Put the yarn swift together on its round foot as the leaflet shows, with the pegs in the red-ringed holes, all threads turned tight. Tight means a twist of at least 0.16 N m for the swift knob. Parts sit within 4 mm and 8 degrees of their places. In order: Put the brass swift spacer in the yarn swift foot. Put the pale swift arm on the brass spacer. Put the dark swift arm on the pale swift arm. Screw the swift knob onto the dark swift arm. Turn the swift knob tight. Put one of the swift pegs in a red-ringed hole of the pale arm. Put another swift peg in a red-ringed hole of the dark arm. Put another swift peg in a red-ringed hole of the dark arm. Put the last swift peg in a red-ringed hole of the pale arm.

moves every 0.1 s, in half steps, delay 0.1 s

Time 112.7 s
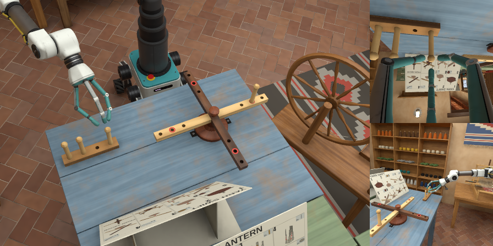C556 R442765424544560434589460523033t500477699i520512699m480511699e350705532

hold
R506508494
R513512487
R518520479
R521526474
R518526473
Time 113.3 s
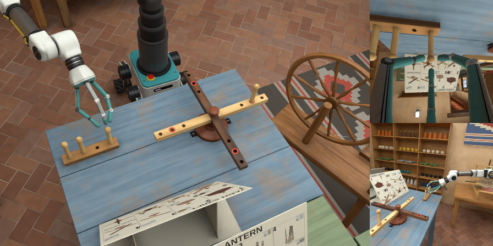C556 R443766422545560434589460523033t500477699i520512699m480511699e350706530

R518522477
R512514485
hold
hold
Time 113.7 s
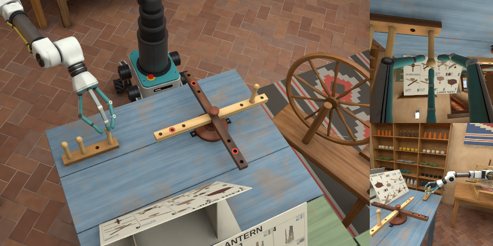C556 R446769419545560434589460523033t500477699i520512699m480511699e353710527

Rt500501500i498499500m501499500
Rt500507500i493496500m506497500
Rt500510500i490494500m509495500
Rt500499500i499499500m501500500
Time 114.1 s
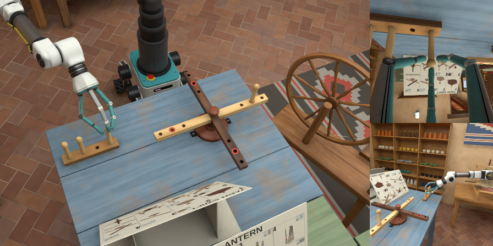C556 R446769418544560434589460523024t500482699i515509699m484509699e353710527

Rt500504499i494496498m506496498
Rt500510496i486492494m514492494
R504502499t500517494i480488491m520488492
R504492499t500515495i481489492
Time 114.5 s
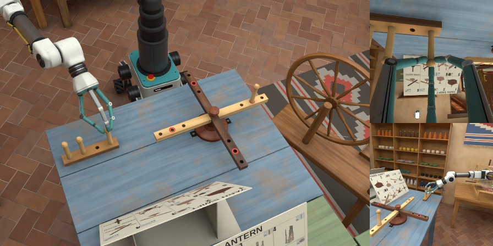C556 R446769418544560434589460523017t500484698i512507699m487507698e353710527

R504480499
R508458499
R518440498
R544428494500498500500
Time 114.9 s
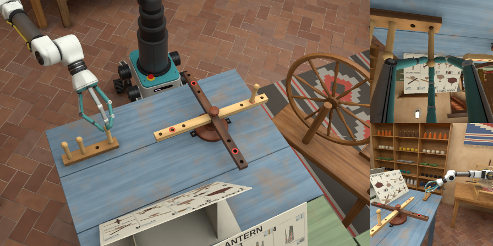C556 R446765418544560434589460523016t500485698i511507698m488507698e353710527

R575424490500496500500e522502470
R602434485501494502500e536510450
R621442483501494502500
R633452481501494502500
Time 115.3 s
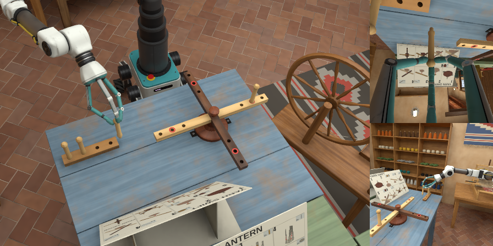C556 R458753417546560435588460525016t500485698i511507698m488507698e357711521

R639460479500494500500
R640466479500494500500
R640472479500494500500
R641476481500494500500
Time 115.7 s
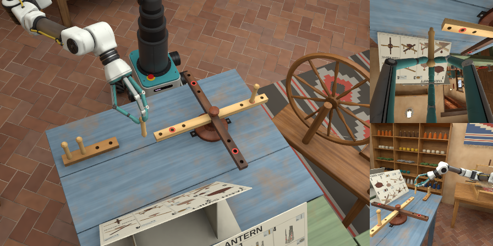C556 R480746414548561437587460528016t500485698i511507698m488507698e371716507

R643480480500494500500e592510440
R643484480500494500500e597502443
R643488480500492500500e599500448
R643492480498492501500e603498453
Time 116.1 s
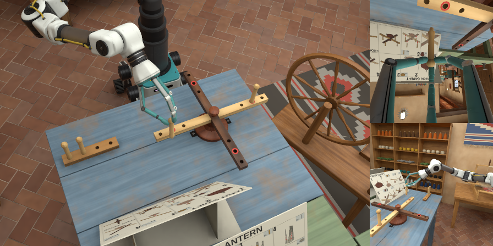C556 R504742410551561439586460532016t500485698i511507698m488507698e389718494

R643494480498492501500
R645496479497494499500
R645502479499494498500
R645508479499494498500
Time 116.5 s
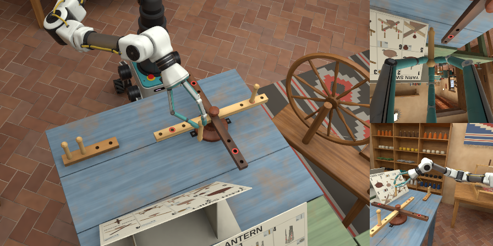C556 R527741407553561441585460536016t500485698i511507698m488507698e409718486

R639512479500494500500
R625520482
R602526485498498501500
R570530489
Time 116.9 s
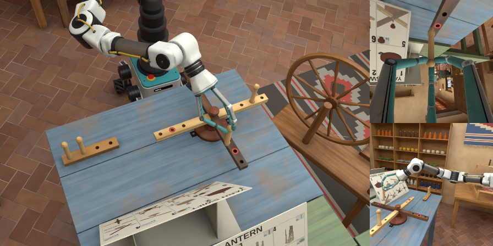C556 R549743404555561443583460538016t500485698i511507698m488507698e431718483

R540530493
R518524496
hold
hold
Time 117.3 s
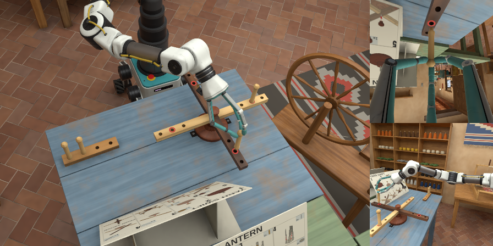C556 R556747403555560442583460538016t500485698i511507698m488507698e439720483

R504504499500498500500
hold
hold
hold
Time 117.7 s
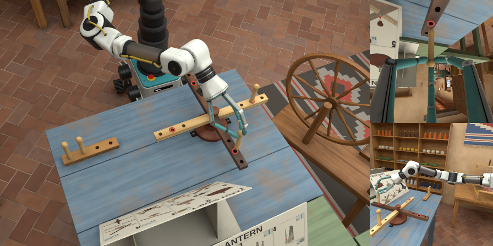C556 R556747403556560443583460539016t500485698i511507698m488507698e439720483

R502508499
R500514500
R497520499
R499524498
R501526497e482504502
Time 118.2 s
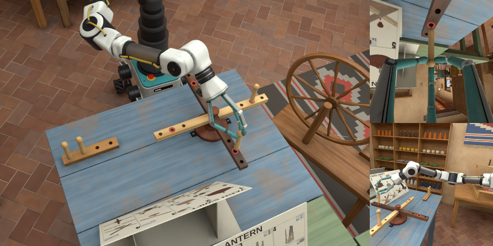C556 R556748403556560443583460539016t500485698i511507698m488507698e438721483

R504526499
R502524499
R502522499
R501516497
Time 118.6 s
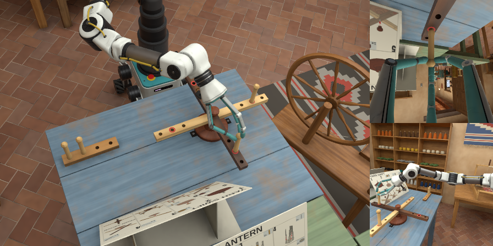C556 R556752403556560443583460539016t500485698i511507698m488507698e438722484

R503510497
hold
hold
hold
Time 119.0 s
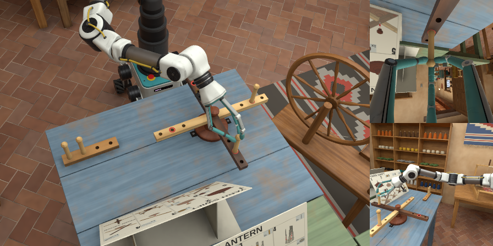C556 R555753403556560443583460539016t500485698i511507698m488507698e438723484

hold
hold
R501504497
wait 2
Rt500507498i491494497m509494497
Rt500499500i500500501m500500501
Ri501500500m499500500
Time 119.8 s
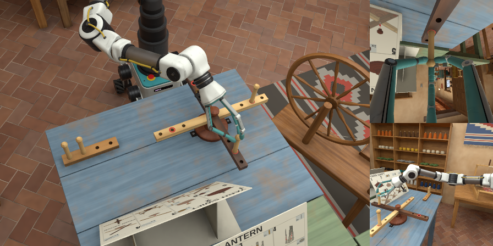C556 R555753403556560443583460539017t500484698i512507699m487508698e438723484

Rt500499500i501501500m499501500
Rt500498500i501501499m499501499
Rt500498500i502501500m498501500
Rt500497500i503501500m497501500
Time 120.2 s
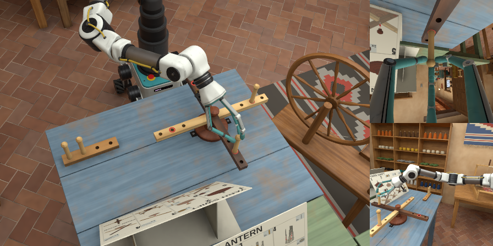C556 R555753403556560443583460539022t500482698i513508699m485509698e437723484

Ri505503500m496502500
Rt500497501m497502501
Ri504502501m497501501
R500500500t500498501m498501501
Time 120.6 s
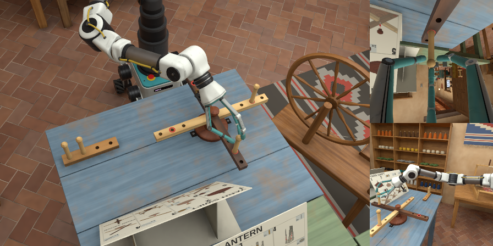C556 R555753403556560443583460539031t500478699i518511699m481511699e437723484

R494494506
R483484518
R468470530502502499500
R447458543
